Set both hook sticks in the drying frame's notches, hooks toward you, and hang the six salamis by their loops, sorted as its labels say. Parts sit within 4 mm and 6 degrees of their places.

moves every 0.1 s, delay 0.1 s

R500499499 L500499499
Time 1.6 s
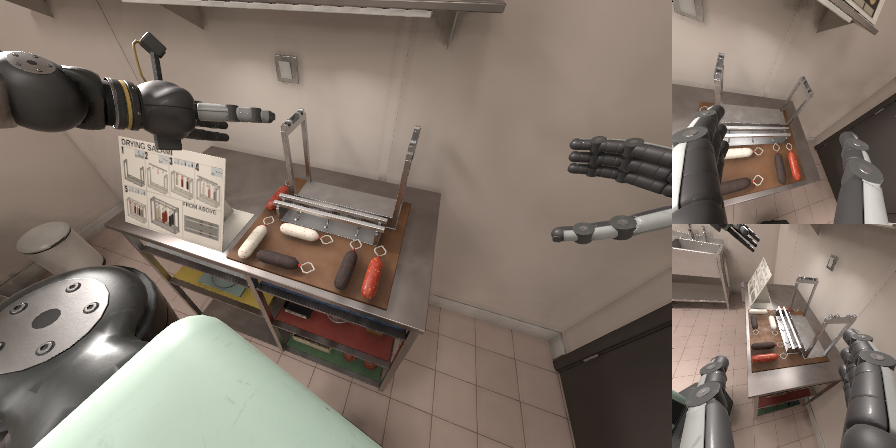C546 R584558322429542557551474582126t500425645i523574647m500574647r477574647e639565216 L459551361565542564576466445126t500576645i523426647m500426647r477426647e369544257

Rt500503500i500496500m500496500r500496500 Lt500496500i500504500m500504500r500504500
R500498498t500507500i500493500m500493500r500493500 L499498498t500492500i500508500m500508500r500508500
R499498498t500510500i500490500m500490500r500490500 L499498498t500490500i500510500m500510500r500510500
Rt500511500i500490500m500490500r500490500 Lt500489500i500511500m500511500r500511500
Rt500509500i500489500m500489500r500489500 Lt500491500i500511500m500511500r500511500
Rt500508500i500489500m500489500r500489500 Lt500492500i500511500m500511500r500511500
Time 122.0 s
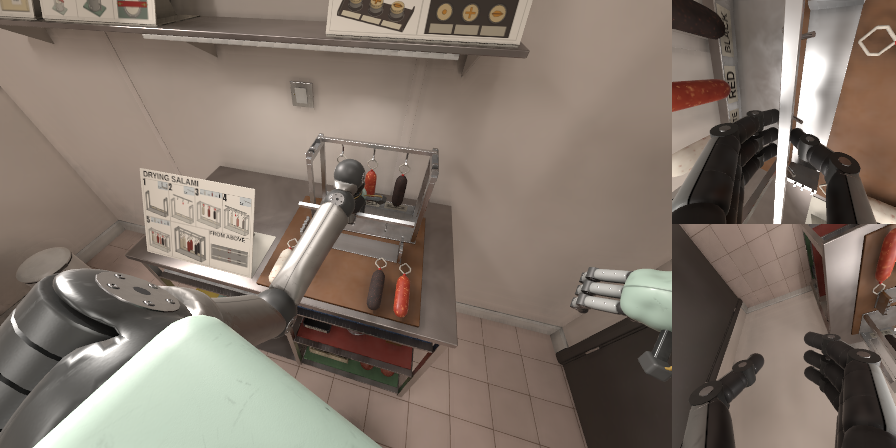C546 R613600301527587541416501554045t500468645i523531646m500531647r477531646e633519211 L515642406512590542477544413010t500515645i523487647m500487646r477488647e468629310

L504448495512500497500
L505447495513500496500
L506448495513499496500
L506449497512499497500
L507451505511500497500
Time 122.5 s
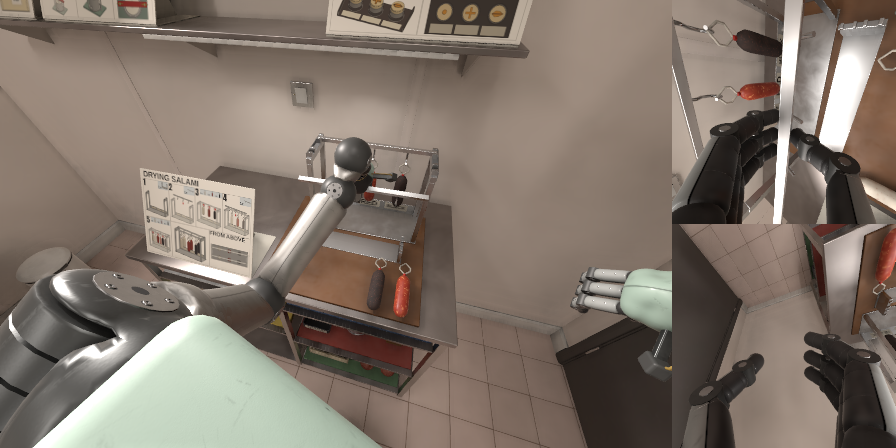C546 R613600301527587541416501554045t500468645i523531646m500531647r477531646e633519212 L518613403516576563481565426010t500515645i523487647m500487646r477488647e461627316

L507457513508500498500
L509469523
L509479530499501500500
L508490530496501500500
L507498525495500501500
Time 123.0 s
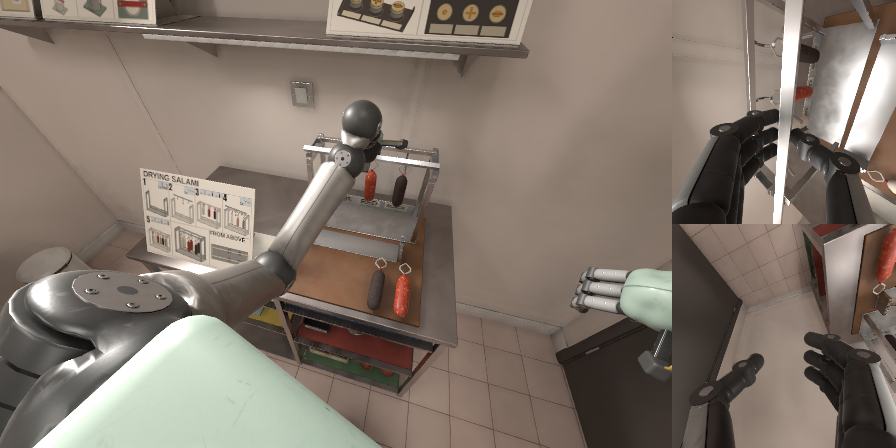C546 R613600301527587541416501554045t500468645i523531646m500531647r477531646e633519212 L523595415518571568482570431010t500515645i523487647m500487646r477488647e467617327

L504501517496500501500
L501501509497500501500
L500501503
hold
hold
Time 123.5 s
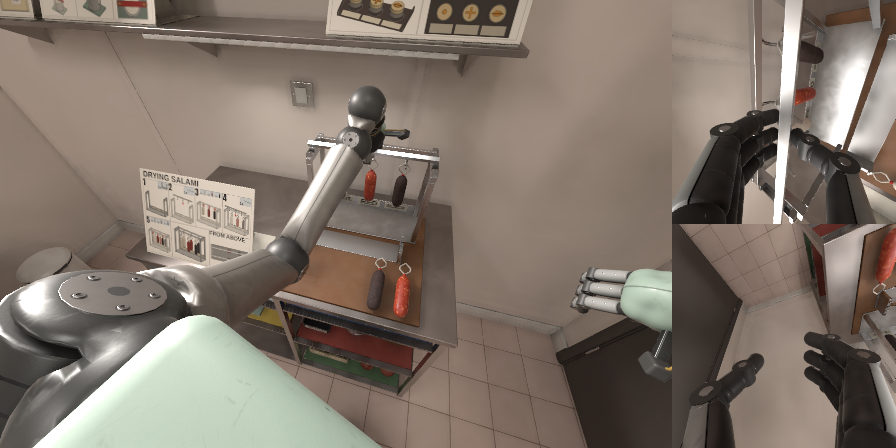C546 R613600300527587541416501554045t500468645i523531646m500531647r477531646e632519211 L525597422517576563481565427010t500515645i523487647m500487646r477488647e474612330

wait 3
L498499499
hold
L498498499
hold
hold
L499500499498500500500
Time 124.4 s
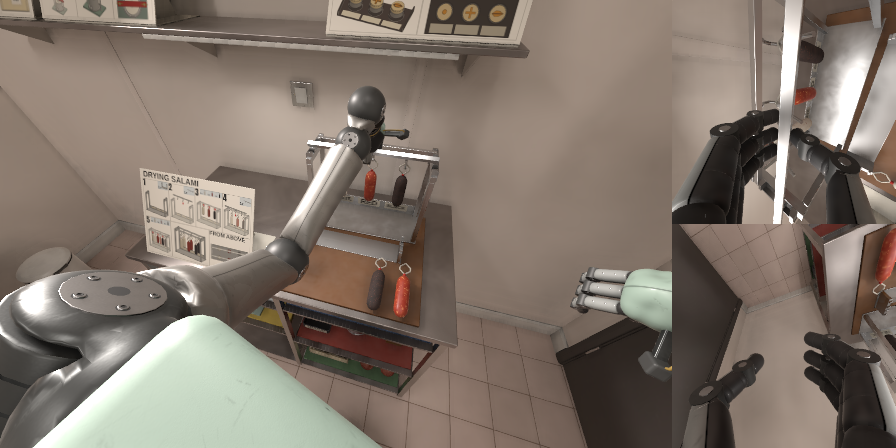C546 R613600300527587541416501554045t500468645i523531646m500531647r477531646e632519211 L525597422517575563481566427010t500515645i523487647m500487646r477488647e474612330

L499501500496500501500
L500502500493501502500
L500504500490501503500
L501505500490500503500
L500507500491500502500
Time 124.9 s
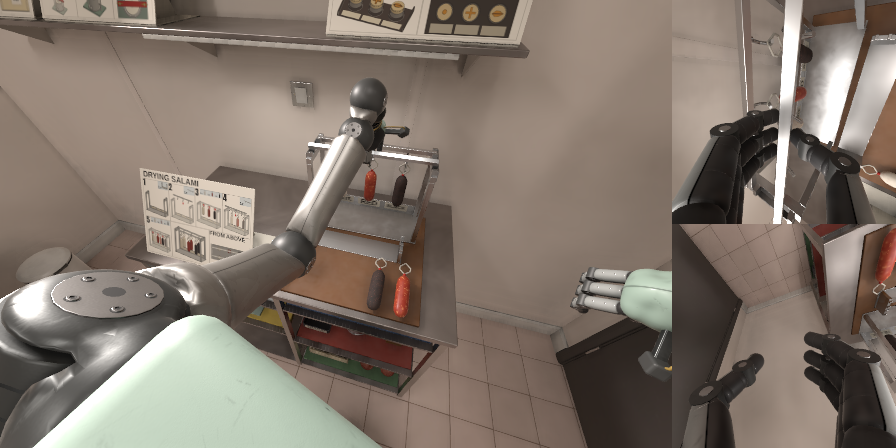C546 R613600300527587541416501554045t500468645i523531646m500531647r477531646e632519211 L525599422514583553479555419010t500515645i523487647m500487646r477488647e477608332

L499507499492500502500
L499506499494500502500
L499505499496500501500
L499503499498500500500
hold
